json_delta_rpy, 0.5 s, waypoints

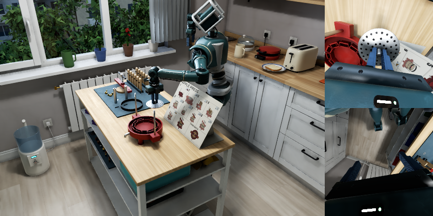R 248 -151 360, -1 0 -100, -1 100 0, 110. L 222 579 155, 0 0 -100, -57 -82 0, 15. Base. Camera -513 1988 1000, 38 -78 -49, -90 -43 -1

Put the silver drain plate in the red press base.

{"right": {"position": {"x": 0.0, "y": 0.0, "z": -0.1}}, "left": {"position": {"x": -14.9, "y": 148.4, "z": 9.6}, "rotation": {"roll": 0.3, "pitch": 0.6, "yaw": -0.5}, "grip": 0.00}, "base": {"forward": 0.0, "left": -0.1, "turn_left": 0.0}}
